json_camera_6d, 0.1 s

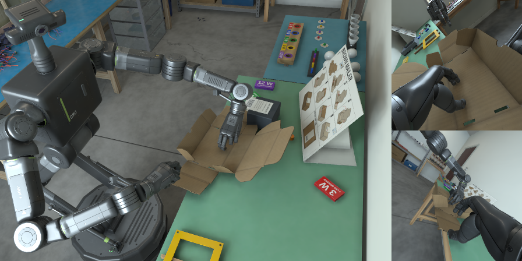R -86 166 1176, 42 28 86, 49 -87 5, 46, tips 15 16 124, 24 77 126, 6 77 125, -10 40 66, -22 39 60. L 124 46 1369, 0 68 73, 44 -66 61, 46, tips 16 -16 124, 24 -77 125, 7 -76 124, -10 -40 66, -21 -39 60. Base. Camera 1825, -9 -70 -70
{"right": {"position": [-0.086, 0.166, 1.176], "rotation": [-0.765, -0.405, 0.500, 0.491, -0.870, 0.048], "gripper": 0.046, "thumb": [0.015, 0.016, 0.124], "index": [0.024, 0.077, 0.126], "middle": [0.006, 0.077, 0.125], "ring": [-0.010, 0.040, 0.066], "little": [-0.022, 0.039, 0.060]}, "left": {"position": [0.124, 0.046, 1.369], "rotation": [-0.900, -0.317, 0.299, 0.436, -0.661, 0.611], "gripper": 0.046, "thumb": [0.016, -0.016, 0.124], "index": [0.024, -0.077, 0.125], "middle": [0.007, -0.076, 0.124], "ring": [-0.010, -0.040, 0.066], "little": [-0.021, -0.039, 0.060]}, "base": [0.000, 0.000, 0.000]}

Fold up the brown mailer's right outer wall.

{"right": {"position": [-0.083, 0.172, 1.184], "rotation": [-0.766, -0.405, 0.499, 0.492, -0.869, 0.049], "gripper": 0.045, "thumb": [0.014, 0.017, 0.124], "index": [0.024, 0.077, 0.126], "middle": [0.006, 0.077, 0.125], "ring": [-0.010, 0.040, 0.065], "little": [-0.021, 0.039, 0.060]}, "left": {"position": [0.124, 0.053, 1.379], "rotation": [-0.902, -0.322, 0.289, 0.432, -0.664, 0.610], "gripper": 0.044, "thumb": [0.014, -0.018, 0.124], "index": [0.024, -0.077, 0.125], "middle": [0.006, -0.078, 0.126], "ring": [-0.010, -0.040, 0.066], "little": [-0.021, -0.039, 0.060]}, "base": [0.000, 0.000, 0.000]}
